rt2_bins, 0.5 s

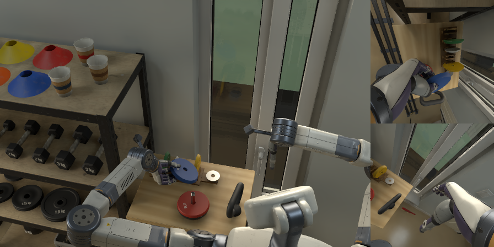R 449 50 390, 0 0 -100, 100 0 0, 96, tips 15 -12 123, 21 106 124, 4 106 125, -13 107 122, -28 104 102. L 469 404 206, 59 -72 -37, 5 -42 91, 6, tips 15 -35 124, 21 -56 126, 3 -55 125, -12 -54 121, -27 -52 108. Base. Camera -564 80 1408, 72 20 -67, 24 -97 -3

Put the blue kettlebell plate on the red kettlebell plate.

0 128 128 128 128 128 128 0 128 128 128 128 128 128 128 128 128 128 128 128 128 128 128 99 101 92 59 101 146 255 128 128 128 128 128 128 128 128 128 128 128 128 128 128 128 128 128 128
